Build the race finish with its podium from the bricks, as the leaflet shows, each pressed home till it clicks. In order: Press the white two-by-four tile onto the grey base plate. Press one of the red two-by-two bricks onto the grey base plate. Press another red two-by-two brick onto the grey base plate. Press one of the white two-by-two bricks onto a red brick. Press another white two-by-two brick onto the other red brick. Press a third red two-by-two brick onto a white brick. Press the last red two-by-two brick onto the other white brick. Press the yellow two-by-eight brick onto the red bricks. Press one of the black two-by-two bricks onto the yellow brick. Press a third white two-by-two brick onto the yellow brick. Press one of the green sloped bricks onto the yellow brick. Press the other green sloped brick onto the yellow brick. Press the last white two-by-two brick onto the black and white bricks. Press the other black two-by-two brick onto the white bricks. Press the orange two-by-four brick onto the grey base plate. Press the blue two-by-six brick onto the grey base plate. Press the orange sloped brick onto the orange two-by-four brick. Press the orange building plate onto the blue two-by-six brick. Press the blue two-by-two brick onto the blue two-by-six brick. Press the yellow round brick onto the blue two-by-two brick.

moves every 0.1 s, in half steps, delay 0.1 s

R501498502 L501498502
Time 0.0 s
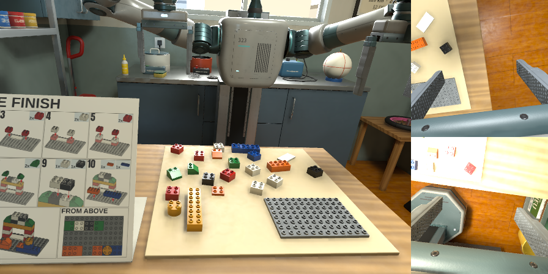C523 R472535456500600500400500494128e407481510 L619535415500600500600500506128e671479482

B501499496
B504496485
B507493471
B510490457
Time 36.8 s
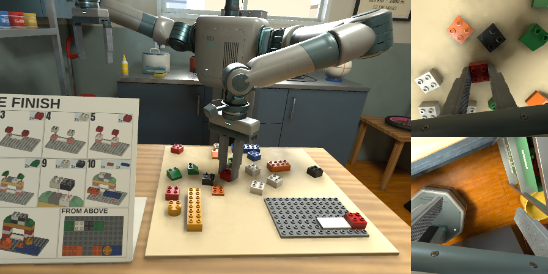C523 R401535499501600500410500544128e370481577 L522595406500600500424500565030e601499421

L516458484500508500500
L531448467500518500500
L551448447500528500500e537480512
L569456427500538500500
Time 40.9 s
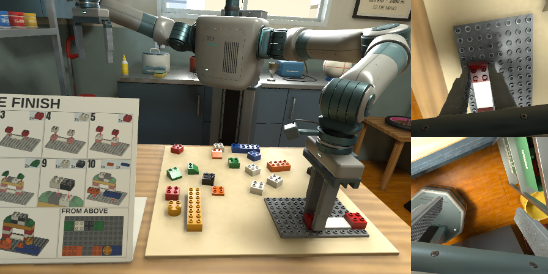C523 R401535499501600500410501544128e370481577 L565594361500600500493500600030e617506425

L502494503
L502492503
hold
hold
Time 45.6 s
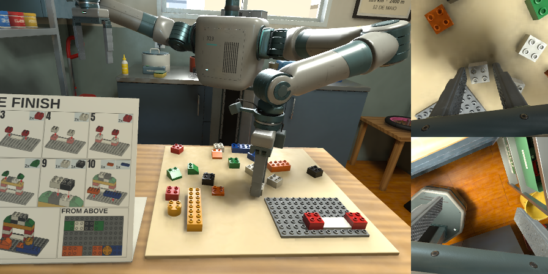C523 R401535499501600500410500544128e370481577 L540596392500600500535500594045e616504425

hold
L503490501
L503474501
L514460493500498500500
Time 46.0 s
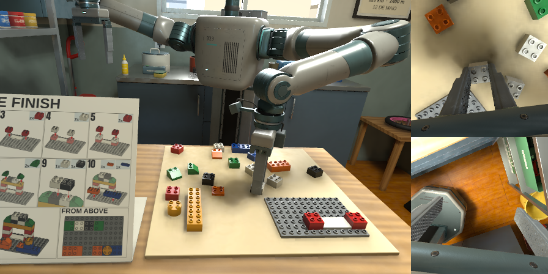C523 R401535499501600500410500544128e370481577 L541596392500600500535500594030e616504425

L532452483500492500500
L557450467500486500500e534478515
L579454452500480500500
L596462443500476500500
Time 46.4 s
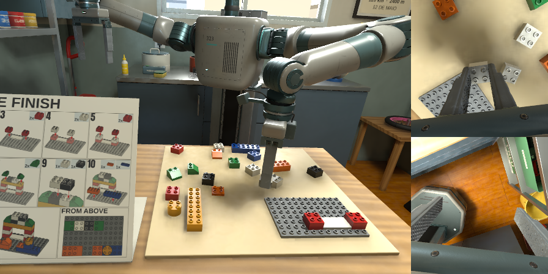C523 R401535499501600500410500544128e370481577 L548587388500600500530500596030e621500427

L609470437499472498500
L614476433499470498500
L614482433499470498500
L610486434500472500500e529500514
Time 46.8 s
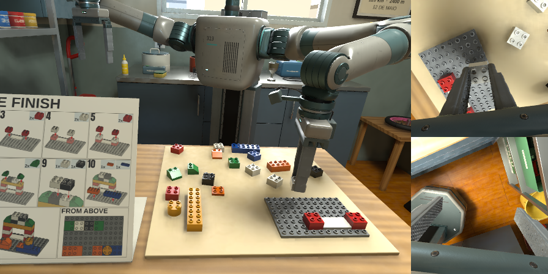C523 R401535499501600500410500544128e370481577 L563584379500600500516500599030e628500430

L603492438499474498500
L593498445499476498500
L581504453499478498500
L570510460499482498500
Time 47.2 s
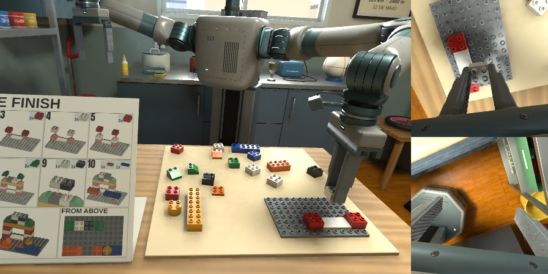C523 R401535499501600500410500544128e370481577 L579583369500600501502499600030e633500433

L555514468499486498500
L539518476499490498500
L523520487
L511518495
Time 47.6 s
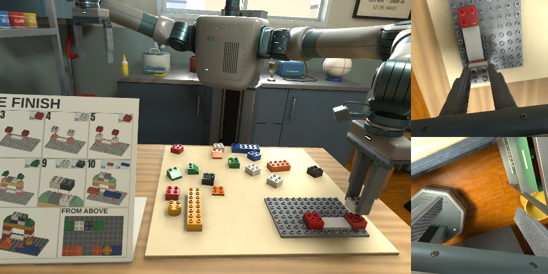C523 R401535498501600500410500544128e370481577 L588586363500600501493499600030e634503433

hold
L501502502498500501500
hold
hold
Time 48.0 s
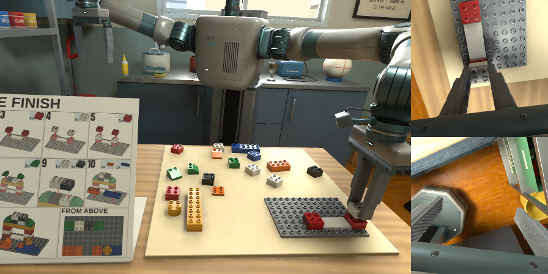C523 R401535498501600500410500544128e370481577 L589588363501600500493500600030e634503433

hold
L498500501
L498502501
L498504501
L499506503
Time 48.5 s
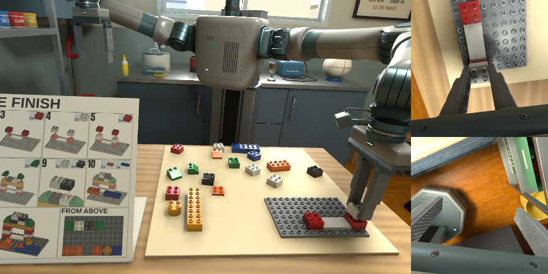C523 R401535498501600500410500544128e370481577 L589588363500600500493500600030e634504433

L501506502
L503506501
L503508501
L501514502
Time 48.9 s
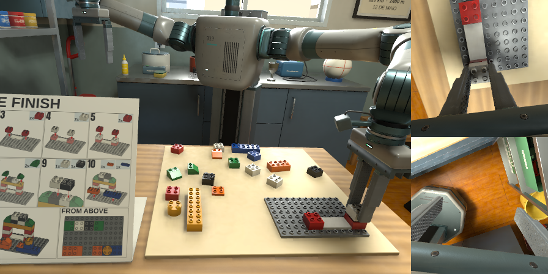C523 R401535499501600500410500544128e370481577 L589589363500600500493500600030e634504433

L501520502
L502526503
L502526503
L502520503
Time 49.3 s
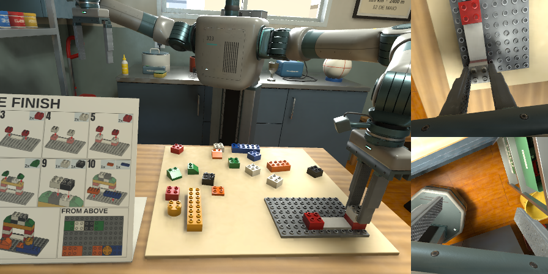C523 R401535499501600500410501544128e370481577 L589590363500600499493501600030e634505433

L502506503
L502494503
L502492503
hold
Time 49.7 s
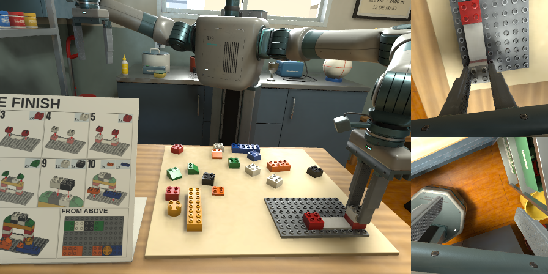C523 R401535498501600500410500544128e370481577 L589590363500600500493500600030e634505433

hold
L499492503
hold
hold
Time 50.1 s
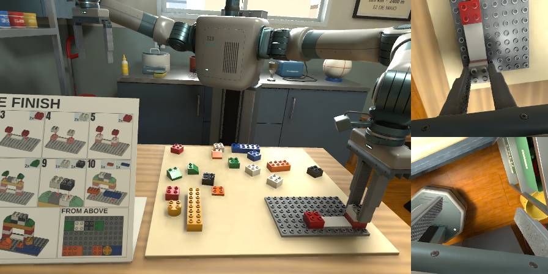C523 R401535499501600500410500544128e370481577 L589589363500600500493500600030e634505433

hold
L501508502
L501516502
L499510503
L499500503500500500510
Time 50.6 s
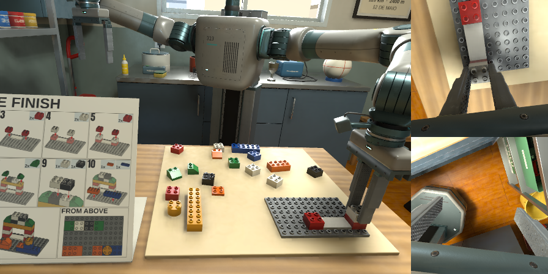C523 R401535499501600500410500544128e370481577 L589590363500600500493500600030e634505433

L499498503500500500509
L501498502
hold
L502490503
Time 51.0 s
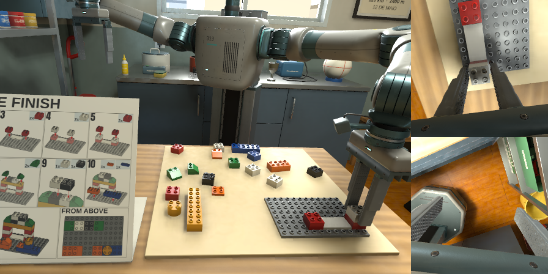C523 R401535498501600500410500544128e370481577 L589590363500600500493500600039e634505433

L501478504
L499462506500498500508
L485448517500492500500e499474503
L470444537500482500500e503470505
